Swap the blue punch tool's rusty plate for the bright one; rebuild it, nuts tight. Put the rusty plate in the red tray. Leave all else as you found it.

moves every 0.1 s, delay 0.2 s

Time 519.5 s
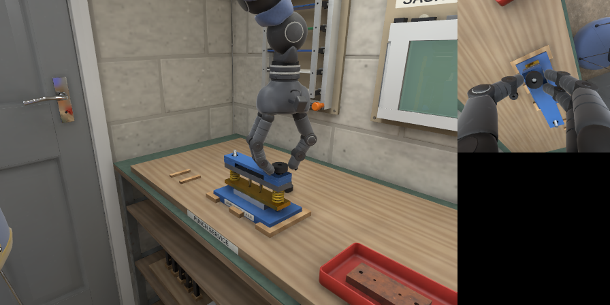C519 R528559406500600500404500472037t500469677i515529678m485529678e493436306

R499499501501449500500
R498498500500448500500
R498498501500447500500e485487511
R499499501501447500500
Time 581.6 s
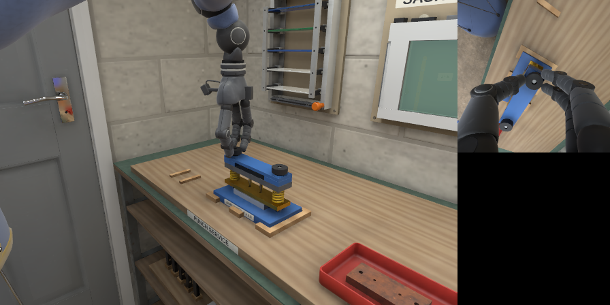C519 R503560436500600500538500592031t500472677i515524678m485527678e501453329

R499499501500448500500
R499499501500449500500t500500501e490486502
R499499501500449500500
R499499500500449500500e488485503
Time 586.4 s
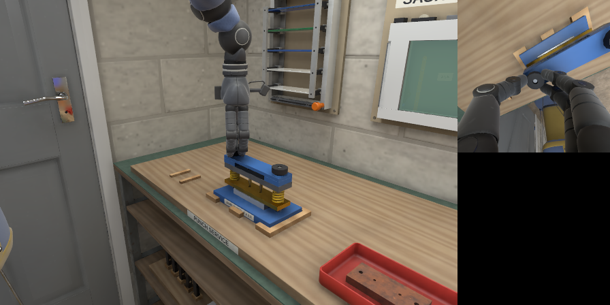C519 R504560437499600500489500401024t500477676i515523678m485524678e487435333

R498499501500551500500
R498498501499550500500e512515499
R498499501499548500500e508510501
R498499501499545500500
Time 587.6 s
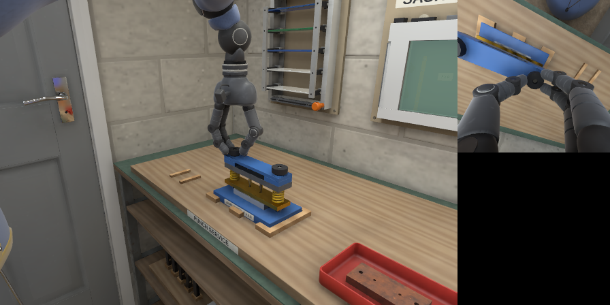C519 R504560436500600500426500567024t500476677i515522678m485523678e502454329

R498498502500549500500
R498499502500547500500e507514501
R498499502500545500500e503506502
R498498502500545499500e497496502
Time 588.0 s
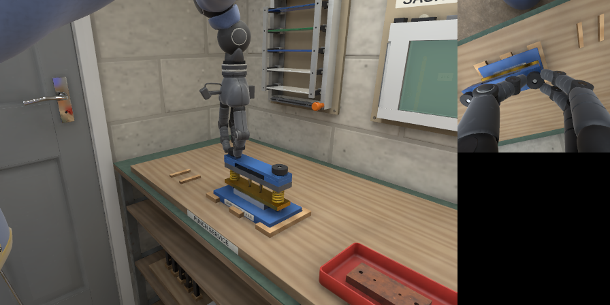C519 R504560436500600500481500598024t500476677i515522678m485523678e504458328

R498499502500544499500e499498502
R498499502500537500500
R499499502500521500500
hold
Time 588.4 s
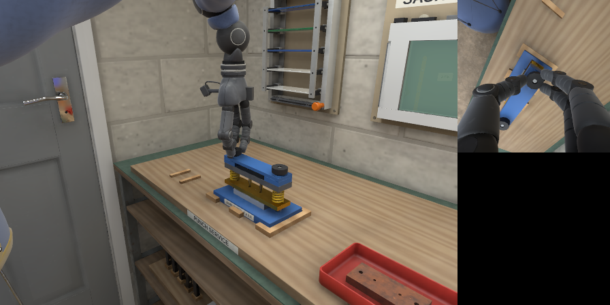C519 R503560436501600500546500589024t500476677i515522678m485523678e504458329

R498498501500500500500
hold
R499499501i500495498m500494498
Rt500506498i500497499m500496499
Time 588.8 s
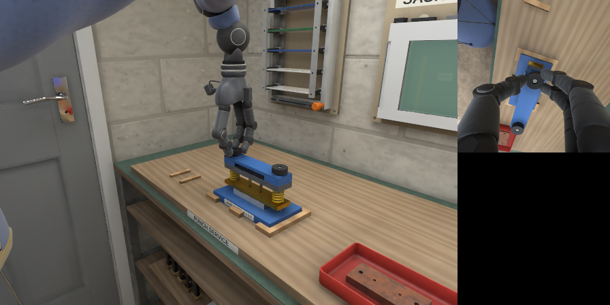C519 R503560436500600500561500579024t500476677i515522678m485523678e505460329

Rt500501500i500499500m500499500e496494501
R499499501500498500500t500499500i500501500m500501500e493489501
R499498501500495500500t500498500i500503500m500503500e493488501
R499499501500488500500t500497500i500504500m500504500e498496501
R499499501500476500500t500494500i500506500m500506500
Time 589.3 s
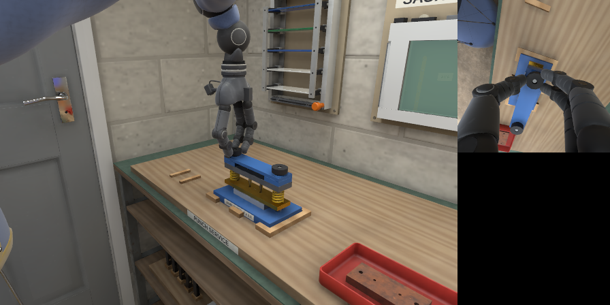C519 R503560436500600499560501580026t500475677i515523678m485524678e503456329

R499500501500465500500m500505500
R499498501501456500500m500502500
R499498501501451500500t500499499e492488500
R500499500500449500500
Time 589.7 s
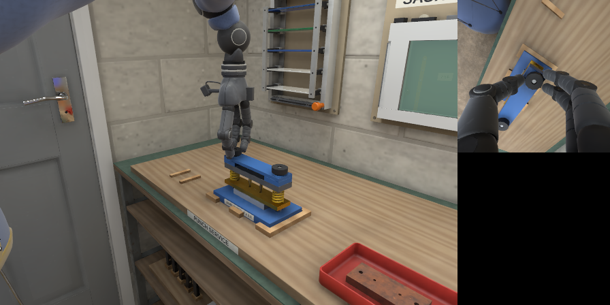C519 R503560436500600499524501597037t500469677i515528678m485530678e501453329

R499499500500449500500
R499499501501449500500e490486502
R500498501501449500500
R499498500500449500500
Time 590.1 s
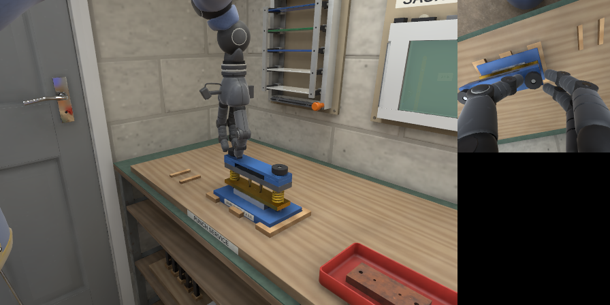C519 R503560436500600500459500591038t500469676i515529678m485530678e498449330

R499499501500450500500e488485505
R499500501500450500500
R499499501501449500500
R499499500501449500500e486485504
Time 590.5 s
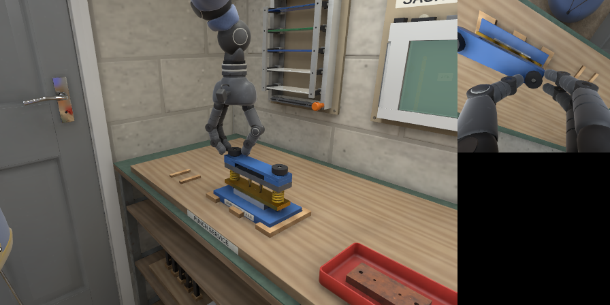C519 R504560436500600500408500539038t500469676i515529678m485530678e493441331

R499498501501449500500
R498498501500448500500
R499499501500448500500e484485508
R499499500501447500500
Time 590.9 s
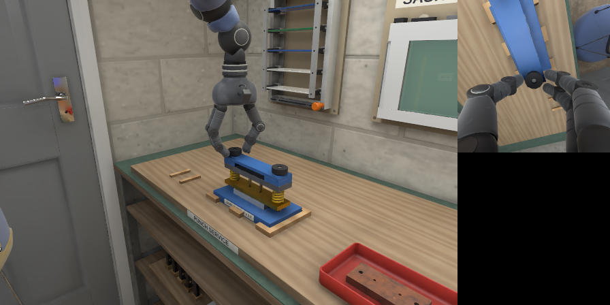C519 R504560437500600500410500457038t500469676i515529678m485530678e485433334

R499498500501446500500
R499498500501446500500e480485509
R498499501501447500500
R498499501500447500500
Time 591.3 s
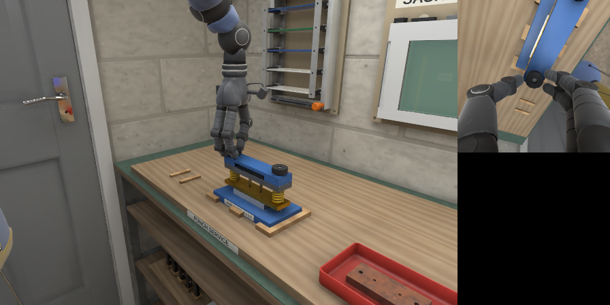C519 R504560437500600500458500409038t500469676i515529678m485530678e479427336

R499498501500446500500
R499499501501446500500e478487513
R499499500501447500500
R498499499500447500500
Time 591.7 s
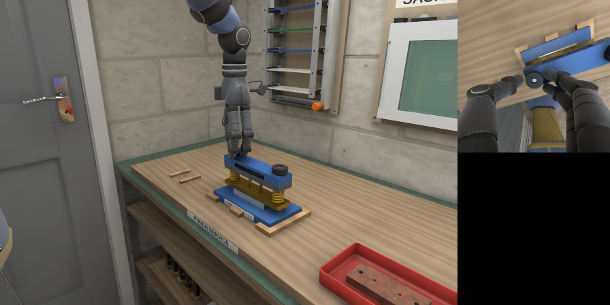C519 R503560437500600500544500410038t500469676i515529678m485530678e467419342

R499499500500447500500
R499499500501447500500
R499499500501447501500e478493515
R498498500500462500500
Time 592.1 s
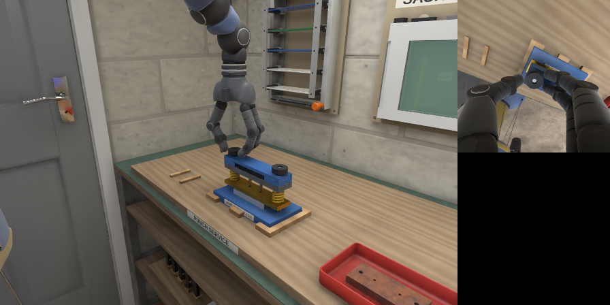C519 R503560437500600499591500459038t500469676i515529678m485530678e459415346

R498498501500483500500
hold
hold
hold
